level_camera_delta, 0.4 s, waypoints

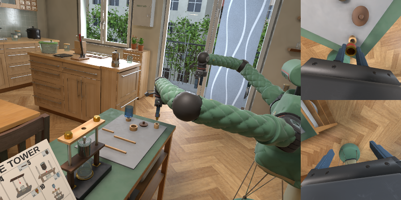R 406 400 1496, 0 100 0, 51 0 86, 110. L 101 546 1220, 0 100 -1, 14 1 99, 31. Base. Camera 660, 3 35 94, 100 -10 0

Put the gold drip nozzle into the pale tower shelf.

R499500499 L442433376500500500488 B500500500
